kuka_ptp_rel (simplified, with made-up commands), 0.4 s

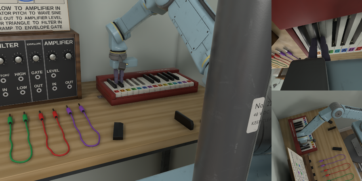R joints 12 57 23 69 -41 68 -6, 704 -5 60, 0 0 -100, 1 -100 0, 10. Torso joints 494. Camera -220 361 415, 84 -41 -37, -42 -91 4

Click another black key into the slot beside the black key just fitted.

PTP_REL {A1 0.08, A2 -0.90, A3 0.07, A4 0.36, A5 0.12, A6 0.56, A7 -0.26}
GRIP(22.5)
